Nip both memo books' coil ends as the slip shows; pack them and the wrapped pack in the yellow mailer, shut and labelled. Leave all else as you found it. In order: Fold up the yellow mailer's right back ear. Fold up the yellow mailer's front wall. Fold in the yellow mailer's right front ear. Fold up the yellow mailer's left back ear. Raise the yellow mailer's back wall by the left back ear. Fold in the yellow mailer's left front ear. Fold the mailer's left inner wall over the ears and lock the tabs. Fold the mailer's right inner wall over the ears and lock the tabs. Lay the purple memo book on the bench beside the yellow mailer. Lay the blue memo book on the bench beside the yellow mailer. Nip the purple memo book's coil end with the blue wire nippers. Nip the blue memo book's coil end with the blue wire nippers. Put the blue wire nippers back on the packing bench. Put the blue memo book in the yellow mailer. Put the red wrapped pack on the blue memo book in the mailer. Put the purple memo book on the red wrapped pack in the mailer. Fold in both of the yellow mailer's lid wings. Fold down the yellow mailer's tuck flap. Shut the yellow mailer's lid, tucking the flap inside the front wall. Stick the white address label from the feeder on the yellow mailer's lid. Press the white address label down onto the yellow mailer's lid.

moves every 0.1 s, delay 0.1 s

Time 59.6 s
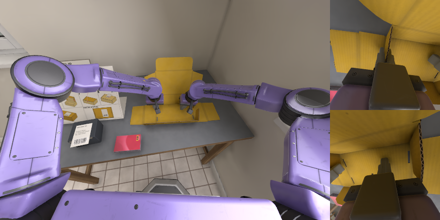C551 R529639365476594524597523508000e598557298 L489636363500597526600499505008e434540304

R506476495506501495515e509478488 L501520502
R500503504500500501500 L500501505500500500500
hold
R501504504500500500500 L500496506
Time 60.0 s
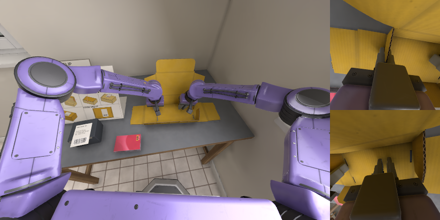C551 R528638364476594524597523507014e598556297 L489637361499597526600499504007e434541304

hold
R501504503500500500494
R501504503500499500500
hold
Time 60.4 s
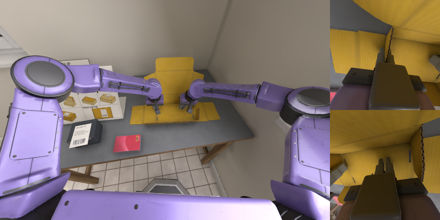C552 R528638364476594523597523507008e597556296 L488636361500597525600499504007e433540302

L500500501500500500500
hold
hold
R500496500501500500508 L500504500
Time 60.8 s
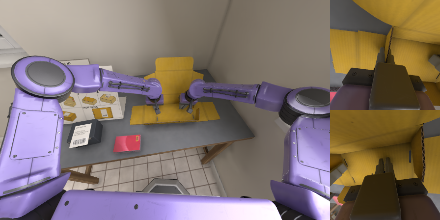C552 R528638364476594523597523508008e597556296 L488636362500597524600499505007e433540302

R501487500501500500510 L500508499500499501500
R505470495506499497500 L501511498500498501500
R509454491511499495508e514469481 L500514498499497501500
R513449489516499492500e518465475 L500513499
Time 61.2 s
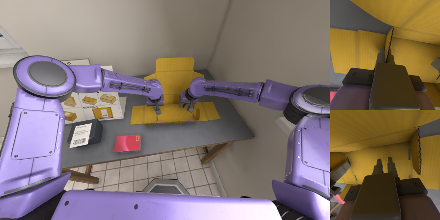C552 R529632364477594527597522509026e598554295 L489637361499597525600500506007e434540303

R519454490517500491521
R528469493518502491500
R536482496518503491518
R539496497518505492500
